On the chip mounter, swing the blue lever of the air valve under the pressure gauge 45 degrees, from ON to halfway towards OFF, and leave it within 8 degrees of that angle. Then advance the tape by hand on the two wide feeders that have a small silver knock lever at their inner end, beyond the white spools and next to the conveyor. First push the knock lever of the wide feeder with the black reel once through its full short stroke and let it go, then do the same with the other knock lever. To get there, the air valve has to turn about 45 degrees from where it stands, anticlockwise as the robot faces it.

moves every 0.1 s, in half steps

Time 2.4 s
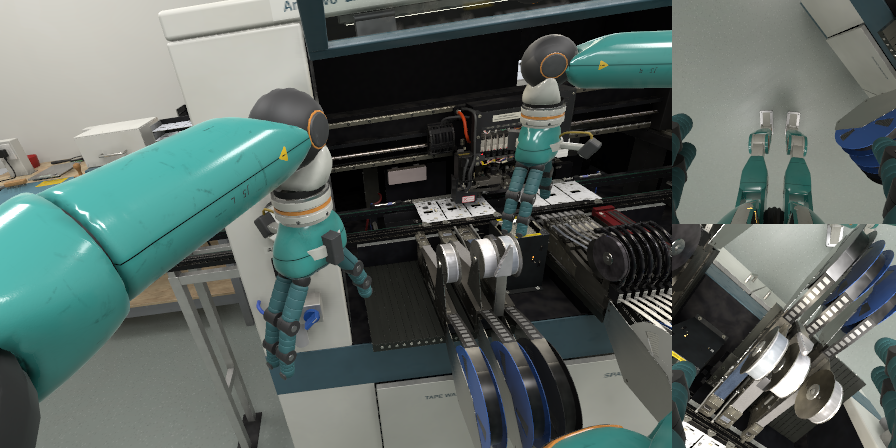C528 R578586400500600500431500427126t500425646i512574647m488574647e648537374 L491582340500600500568500574126t500575645i512426647m488426647e461530271

hold
R500498500e499480490 L500504500
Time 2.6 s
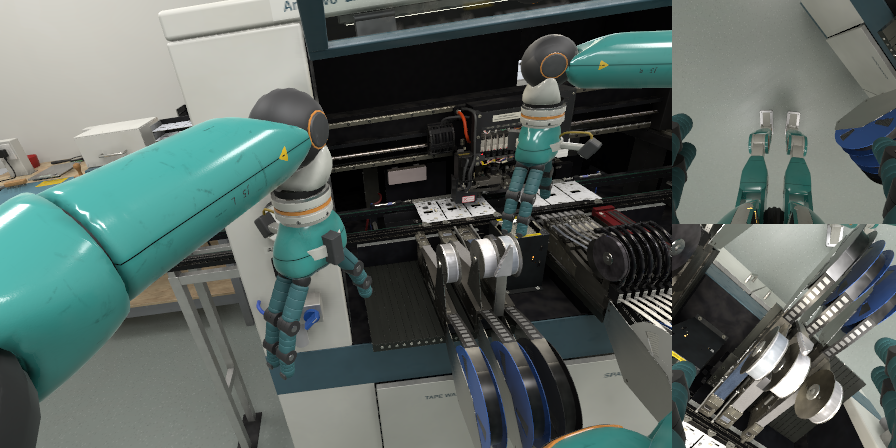C528 R578586400500600500431500427126t500425646i512574647m488574647e648537374 L491582340500600500568500574126t500575645i512426647m488426647e461530271

R500496500e497462478 L498512502e491522507
Re494460473 L498520500498500498500e482540513
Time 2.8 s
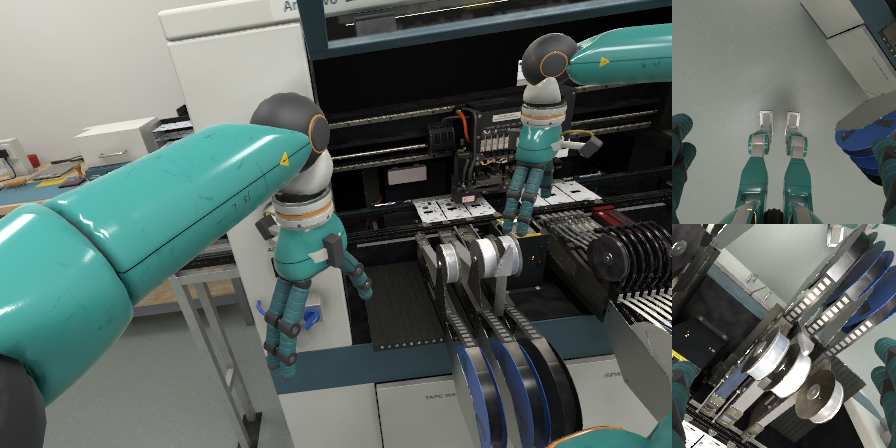C528 R578585400500600500431500428126t500425646i512574647m488574647e647533372 L491583340500600500568500574126t500575645i512426647m488426647e460532272

Re490470471 L498528500e478550515
R498496500e490478471 L498530502e478550513
